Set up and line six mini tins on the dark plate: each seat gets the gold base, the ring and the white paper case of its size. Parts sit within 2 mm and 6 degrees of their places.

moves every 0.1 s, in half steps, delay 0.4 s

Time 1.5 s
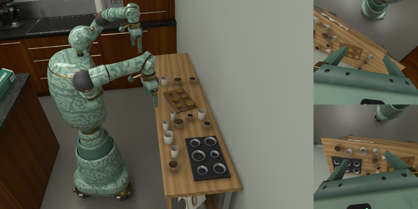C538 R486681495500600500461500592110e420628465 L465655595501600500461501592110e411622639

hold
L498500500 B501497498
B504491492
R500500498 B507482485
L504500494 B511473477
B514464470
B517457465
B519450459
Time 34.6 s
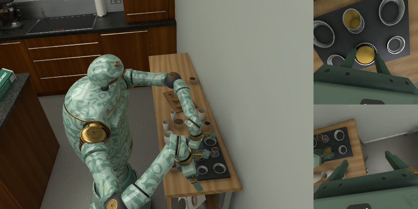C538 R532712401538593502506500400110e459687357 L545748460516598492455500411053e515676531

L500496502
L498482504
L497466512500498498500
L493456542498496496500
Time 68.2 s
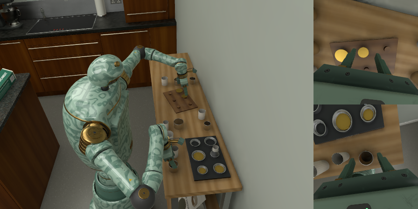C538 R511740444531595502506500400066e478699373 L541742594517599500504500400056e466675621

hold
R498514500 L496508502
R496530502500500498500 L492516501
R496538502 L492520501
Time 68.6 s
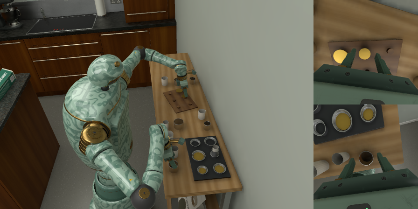C538 R511740444530595502506500400066e478699373 L541744595517598501506500400056e465675621

R498536502 L496518502
R498526500 L498514500
R498516500e490520501 L498508500
R500508500
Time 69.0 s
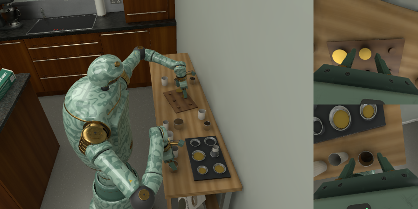C538 R511744444531595502506500400066e477701373 L540747595517598501506500400056e465676621

R500502500 L500500500
hold
hold
R498498500500500500460 L498498500500500500460
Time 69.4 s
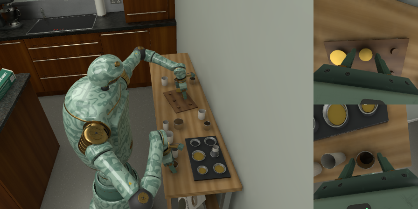C538 R510750444531595502506500400066e475706374 L539750595517598501506500400056e465676621

R498498500500500500460 L498498500500500500460
R500500500500500500460 L500498500500500500460
R500500500500500500490
R500498500500500500490 L500496500
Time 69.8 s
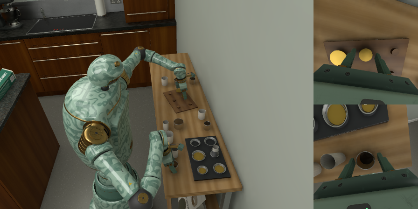C538 R511750444531595502506500400066e475707374 L540750595517598501506500400055e465676621

R498490500500500500490 L500484498
R498478500 L498466494500502500500
R502460498 L498444476500504500500
R506444498 L500434452500506500500
R520436495 L501444426502506500500
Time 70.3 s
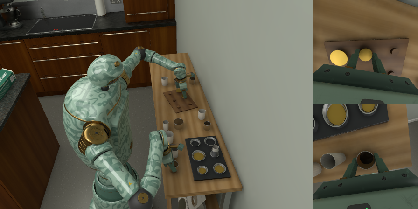C538 R511749444531595502506500400049e475707374 L540750595517599501506500400038e465676621

R538438495 L501466406500506502500
R559450492 L502482396500508502500
R571466493 L502492396500510500500
R575478491 L500498396498510500500
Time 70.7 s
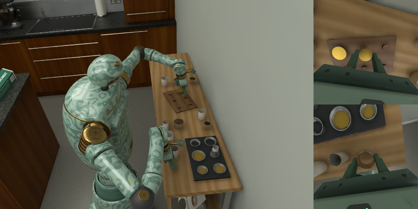C538 R511741444531595502506500400049e477701373 L539739590518598500503500400038e465675621

R579486492 L500500394498510500500
R579494492 L500500394498510500500
R581498490e518518527 L502498394498510500500
R581498490 L502498396500510500500e565482437
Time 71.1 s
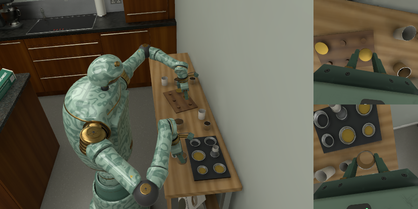C538 R523731442530595502506500400049e482694375 L540734568517598500498501400038e477670615

R579498492 L502500394500512500500
R577500492 L502500394498512500500
R571500493 L500500396498510500500
R559500494 L500498396498510498500
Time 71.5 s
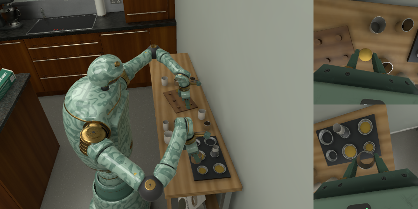C538 R540729440530595502506500400049e486695380 L540734544517599499490500400038e491668605

R546498495 L502498396498510498500
R530498496 L502498394500508500500
R518500497 L502498396500508500500
R508500499 L501500408498508498500
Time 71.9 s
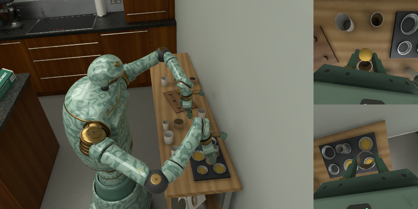C538 R555729438529596502506500400049e491696388 L540734524517599498483500402038e505665588

R502500500500500498500 L502500424498506498500
L502498448498504500500
R498498500 L500498468498504500500
L499498486
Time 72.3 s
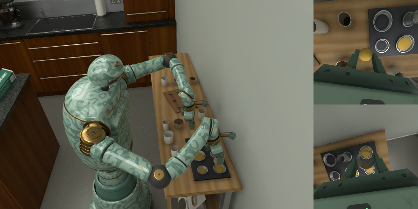C538 R565729437530595502506500400049e493695393 L541734498516599497475501403038e513666568

hold
hold
hold
R504514502 L506512498
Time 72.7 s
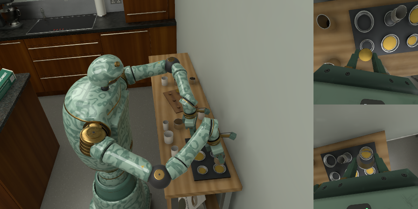C538 R565729437531595502506500400049e493696393 L541734485516599495472500404038e516667557

R508532505 L512526495
R510548507 L512540495
R508554505 L508546497
R504552502 L504542498
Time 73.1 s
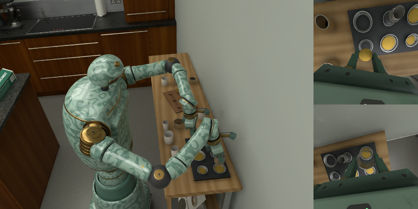C538 R565729437531595502506500400049e493696393 L541734484517598495471500404038e516667557

R500542502 L500536500
R498530500 L500524500
R498518500 L500516500
R498508500 L498506500
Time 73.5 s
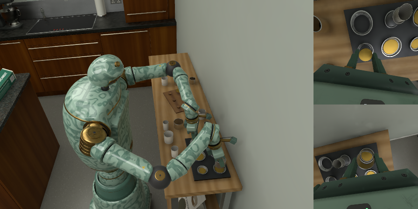C538 R567739438530595502506500400049e493701395 L543742483516599495471500404038e517672554

hold
hold
hold
R500500500500500500510 L500500500500500500528
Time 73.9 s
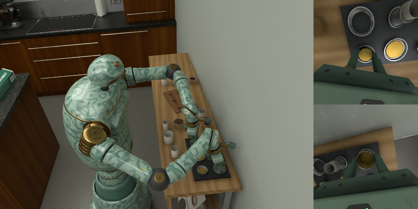C538 R567746438531595502506500400049e492705395 L544748483516599495471500404038e517676554

hold
hold
hold
R498492500 L498488502
R498484500 L498472506500498498500
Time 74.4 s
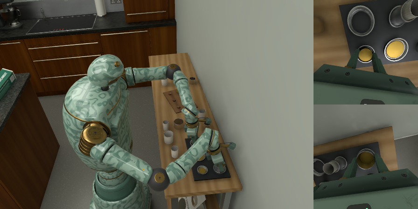C538 R567746438531595502506500400051e492705396 L544748483517598495471500404050e517676554

R498466502 L496460526500496498500
R498446504500498498500 L494452560500492498500
R499432514500494498500 L494458588500490498500
R498428530500492498500 L490474604500490500500
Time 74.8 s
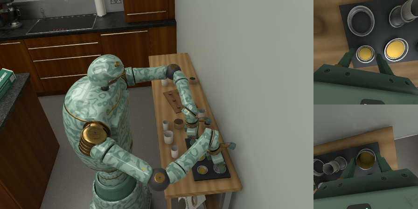C538 R567746438531595502506500400059e492704396 L544748483516598495471500404066e517675554

R496442548500490496500 L490488610500490500500e465484598
R497462566500488496500 L490496612500488498500e457486597
R496482578500488496500 L488500609500488498500
R496492584500488494500 L490500612500488498500
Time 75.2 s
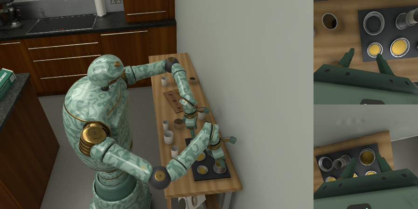C538 R567735440532595503508500400059e493699395 L543738495519598496476500403066e514669566

R496498584500486494500 L490500612500486496500
R496498584502486494500 L488498611500486496500
R496498584502486494500 L488500611502486498500
R496498584502484494500 L490500612502486498500
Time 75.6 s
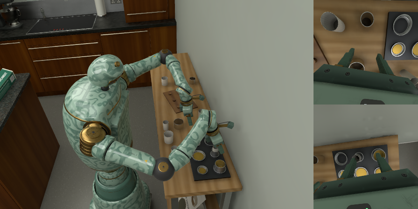C538 R567726453534594506516500401059e497695402 L541737519521598496484500401066e505667587

R496498584502484494500 L492500610500486496500
R496500584502486494500 L490500610500486496500
R496500582503486492500 L490498610502486496500
R496500582503484492500 L490498608502486496500
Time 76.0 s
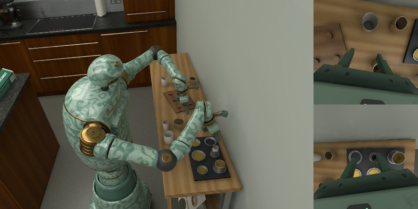C538 R566726472537592510527500404059e500695413 L539737543524597498495500400066e490669606

R496506582504486494500 L490500608502486496500
R498512582504486494500 L492500610502486496500
R496524576502486494500 L492502610500488498500
R497536564502488494500 L490506608500490498500
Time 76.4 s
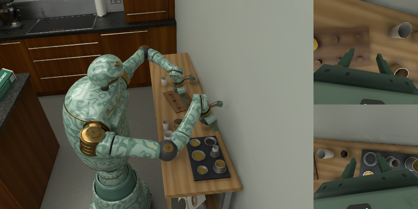C538 R566726490540590516538500407059e502695426 L537737568527596501505499400066e472674618

R498544548504490494500 L491512600502490496500
R498546528504490496500 L492520586502490498500
R499538512502492496500 L496526560502492498500e480512501
R500526502502494498500 L498526530502494498500e490510499
